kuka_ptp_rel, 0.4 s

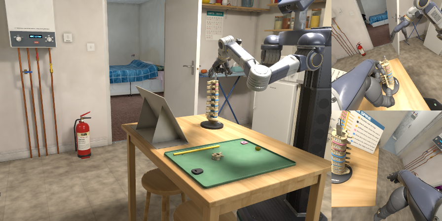R joints 101 60 -55 117 73 -95 0, 352 -421 1038, 0 0 -100, 100 0 0, 96, tips 15 -12 123, 21 106 124, 4 106 125, -13 107 122, -28 104 102. L joints 18 77 -61 91 96 -78 13, 394 -81 1091, -40 -19 -89, -42 91 0, 25, tips 16 -19 107, 16 -74 107, 7 -43 74, -10 -40 66, -21 -39 59. Torso joints 582. Base. Camera 822 1497 1275, -5 -97 -25, -100 5 1

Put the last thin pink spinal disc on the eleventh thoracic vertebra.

R: PTP_REL {A1 -0.03, A2 0.02, A3 0.01, A4 -0.05, A5 0.00, A6 0.01, A7 -0.01}
L: PTP_REL {A1 18.43, A2 -12.71, A3 -7.01, A4 13.94, A5 -4.84, A6 -0.34, A7 -6.80}
L: GRIP(24.2)
L: SET_thumb({thumb_x -0.5, thumb_y 2.6, thumb_z 1.1})
L: SET_index({index_x -0.8, index_y -4.0, index_z 2.2})
L: SET_middle({middle_x -1.0, middle_y -0.7, middle_z 0.2})
L: SET_ring({ring_x 0.1, ring_y 0.1, ring_z 1.7})
L: SET_little({little_x 0.0, little_y 0.0, little_z 1.0})
